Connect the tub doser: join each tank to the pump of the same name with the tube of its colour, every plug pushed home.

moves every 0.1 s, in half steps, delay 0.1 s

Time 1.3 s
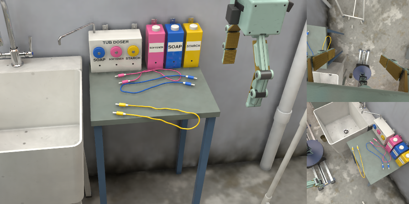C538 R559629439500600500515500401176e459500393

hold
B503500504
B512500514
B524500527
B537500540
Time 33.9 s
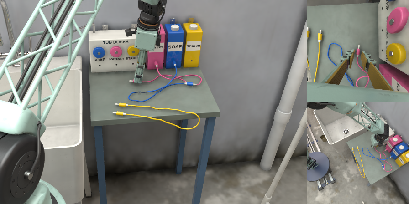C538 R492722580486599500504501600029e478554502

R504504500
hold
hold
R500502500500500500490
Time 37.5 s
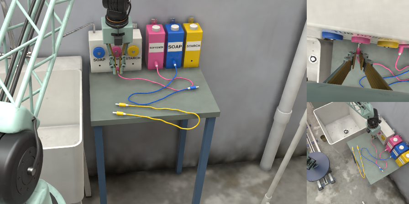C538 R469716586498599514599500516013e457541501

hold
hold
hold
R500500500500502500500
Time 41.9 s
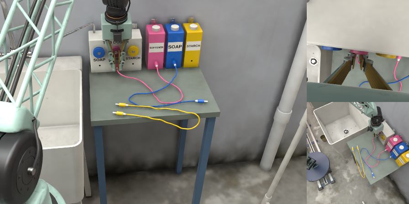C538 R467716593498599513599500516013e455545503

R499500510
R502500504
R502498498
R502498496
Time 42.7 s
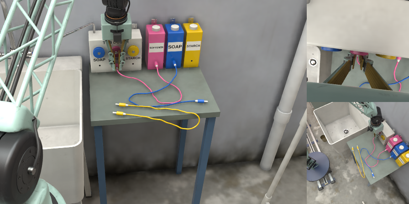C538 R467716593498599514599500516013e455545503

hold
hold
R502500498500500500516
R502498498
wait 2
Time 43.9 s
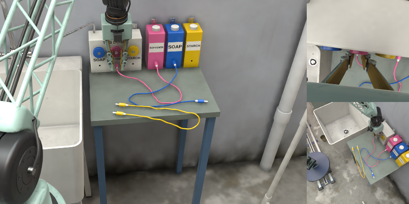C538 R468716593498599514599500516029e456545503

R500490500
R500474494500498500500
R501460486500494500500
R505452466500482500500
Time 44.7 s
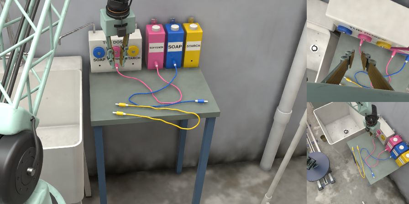C538 R470704576494599514589499545029e459529491

R515500389496440502500
R515500387496442500500
R517502387494442500500
R517504387494440502500
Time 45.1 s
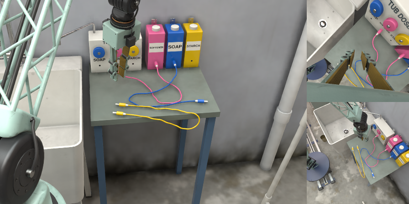C538 R472704555490599512566498575029e463522485

R515508389494440502500
R512518395494446502500
R511526409496452500500
R509532433496464500500
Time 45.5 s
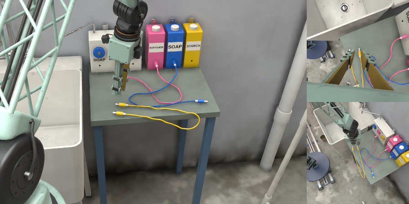C538 R475707530487599506526498597029e470517477

R506530454494476500500
R502522478494488500500
R501514492
hold
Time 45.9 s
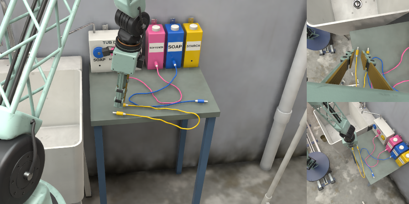C538 R476712524486599503515499599029e472519479

hold
hold
R500500500500500500500
hold
hold
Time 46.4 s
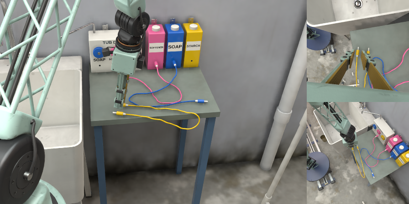C538 R476712524486599502515500599029e472519479

R502504500
R504512500
R508528499
R510540499
R512546499
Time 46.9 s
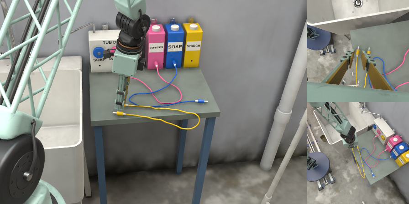C538 R477715524486599502515500599029e473521481

R512544497
R510532499
R506518498
hold
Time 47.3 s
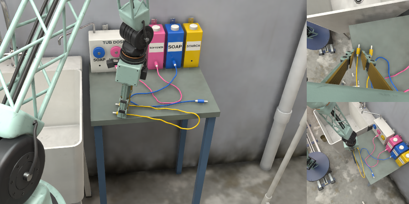C538 R480724524486599502515500599029e478529486

hold
hold
R498502500500500500470
hold
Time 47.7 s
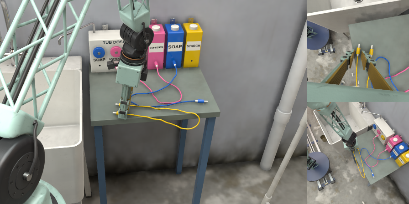C538 R480724523486599502515500599029e477529486

hold
hold
hold
hold
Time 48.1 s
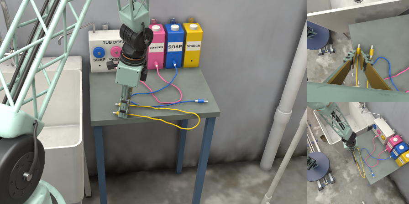C538 R480724523486599502515500599013e477529486

hold
hold
R500494500
R502488500
R502470504500502500500
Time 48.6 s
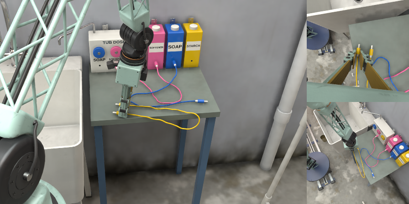C538 R480724523486599502515500599013e477529486

R501454510500506500500
R502440526498516500500
R504438546500526500500
R507448569498538502500
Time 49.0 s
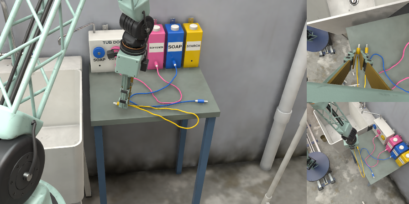C538 R480712529487599504526500597013e474520480

R509462585500548502500
R513480593500552500500
R512492595502554500500
R510500597504554498500
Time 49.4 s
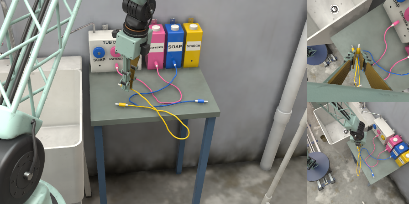C538 R483706545488599506555502583013e472521481

R508504595504554498500
R509504595506554498500
R511506595506554498500
R511518593504554498500
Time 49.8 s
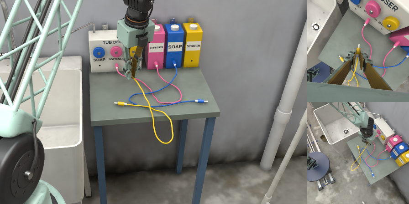C538 R485706565492599510583502555013e470528487

R509530591504552498500
R508540581504544498500
R505540565506534498500
R502532546506520498500
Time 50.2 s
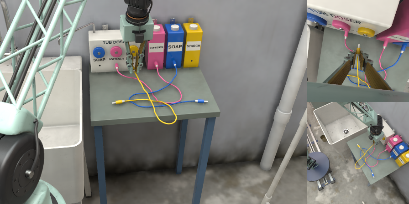C538 R487714584496599511598501520013e469542498

R500520530506510498500
R499510518504504498500
R499504510
hold
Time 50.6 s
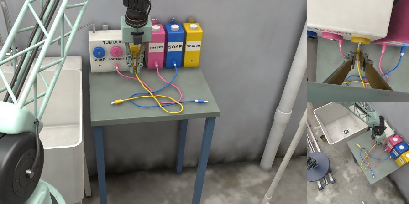C538 R487716589498599514599500516013e468545500

hold
R500500500
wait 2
R498500506
R497500510
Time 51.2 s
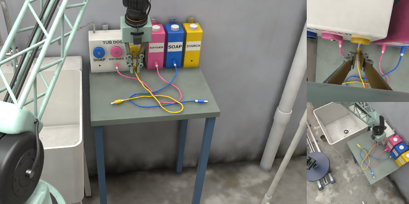C538 R487716589498599514599500516013e468546501

R497500514
R497500514
R497500514
R499500514
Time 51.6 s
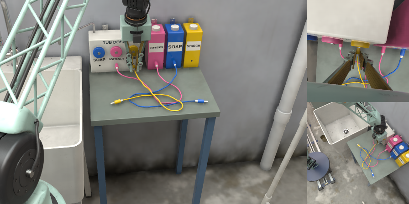C538 R487716592498599514599500516013e467547502

hold
R500500504
hold
hold
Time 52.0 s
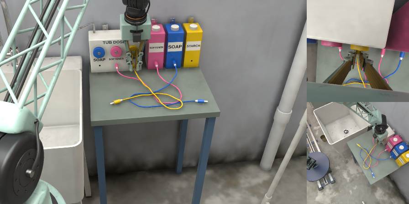C538 R486716593498599513599500516013e467548502

R499500508
R499500512
R499500518
R497500518
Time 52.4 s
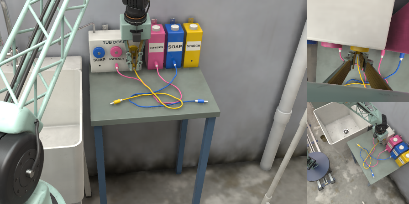C538 R486716594498599513599500516013e467549503

R496500520
R498500520
hold
R499500510
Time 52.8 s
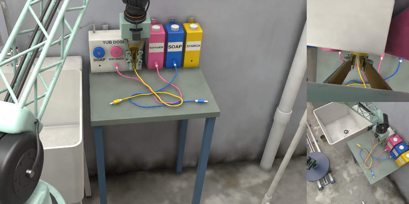C538 R486716596498599512599500516013e467551504

R500500504
R502498498
hold
R500498498
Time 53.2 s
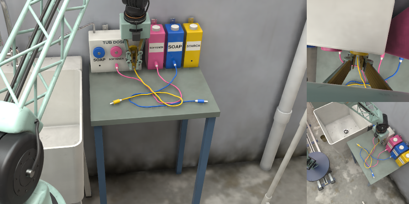C538 R486716596498599514599500516013e467550503

hold
hold
R500498498500500500516
hold
R500498500
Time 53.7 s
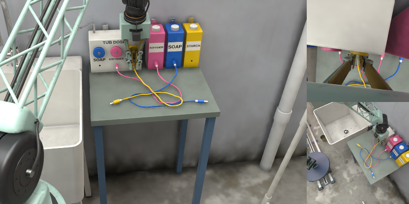C538 R486716596498599514599500516013e467550503

hold
R500502500
hold
hold
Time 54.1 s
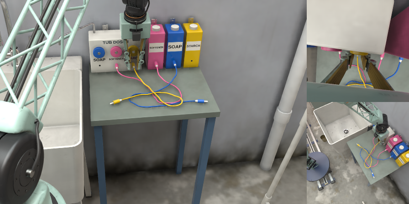C538 R486716596498599514599500516029e467549503

hold
R500496500
R500488498
R501472490500498500500
R502460480500494500500
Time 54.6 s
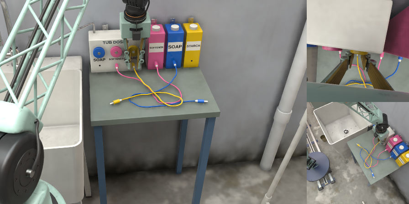C538 R486714595498599514599500516029e467547502

R499454464500482500500
R496454450500470500500
R493468433498458500500
R492482425498448502500
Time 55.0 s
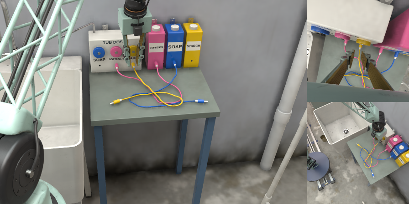C538 R485705585496599514593499536029e467536494

R490496423496442502500
R488498423496440502500
R486500429496440502500
R487502433496440502500
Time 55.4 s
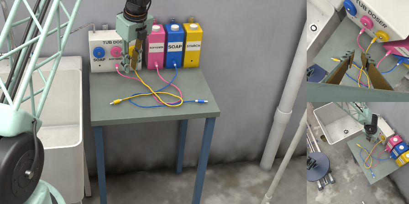C538 R483704569491599511569498572029e469528488

R487500437496440502500
R485500441496440500500
R484502445496440500500
R482502450496440502500
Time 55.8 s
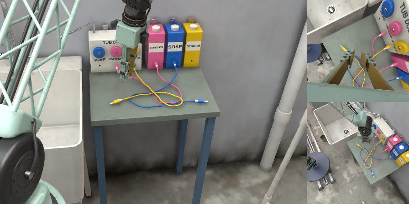C538 R480704557488599507536498593029e469525485

R483500457496440502500
R481500460496440500500
R481504464496440500500
R481510466496442500500
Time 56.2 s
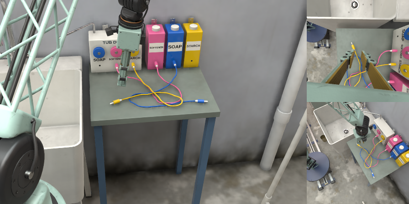C538 R475704547487599499487499599029e467523484

R484518471498446500500
R484526477498452502500
R487530485498464502500
R493530493498478500500
